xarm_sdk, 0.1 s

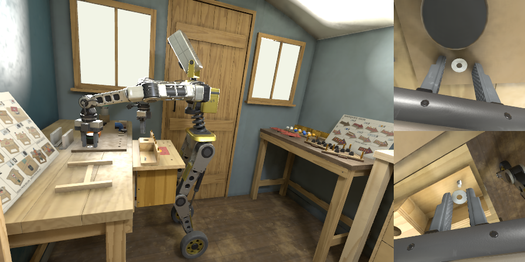R 358 133 950, 0 0 -100, -24 -97 0, 22. L 611 242 906, 0 0 -100, -97 25 0, 42. Base. Camera 414 1238 1251, -32 -91 -25, -95 30 10
right.set_servo_cartesian([357.8, 133.0, 950.2, -179.8, 0.3, -14.0])
right.set_gripper_position(174)
left.set_servo_cartesian([610.9, 242.2, 905.9, -179.9, 0.0, -104.6])
left.set_gripper_position(322)
base.move(0.0, 0.0, 0.0)

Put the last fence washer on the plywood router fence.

right.set_servo_cartesian([358.3, 132.6, 950.0, -179.7, 0.3, -14.0])
right.set_gripper_position(0)
left.set_servo_cartesian([610.7, 242.3, 905.2, -180.0, 0.0, -104.6])
left.set_gripper_position(13)
